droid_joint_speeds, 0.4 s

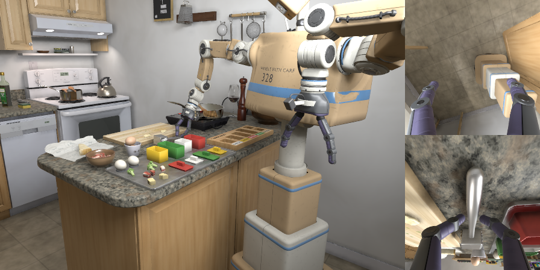R joints 12 100 -102 87 31 17 -5, 156 -639 943, 48 9 -87, -19 98 0, 27, tips 0 -22 146, 0 21 147. L joints 114 48 -102 133 -84 16 -96, 294 284 1140, 0 0 -100, 0 -100 0, 126, tips 0 75 146, 0 -74 147. Torso joints 660. Base. Camera 912 747 1376, -53 -81 -27, -84 54 1

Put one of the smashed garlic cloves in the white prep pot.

[-0.19, 0.45, 0.86, 0.44, -1.21, -0.06, -0.07, 0.68, 0.000, 0.001, 0.000, 0.000, 0.002, 0.000, 0.00, 0.00, 0.00, 0.00, 0.00, 0.00, 0.00, 0.00, 0.000, 0.000, 0.000, 0.000, 0.000, 0.000, 0.000, 0.000, 0.000, 0.000]
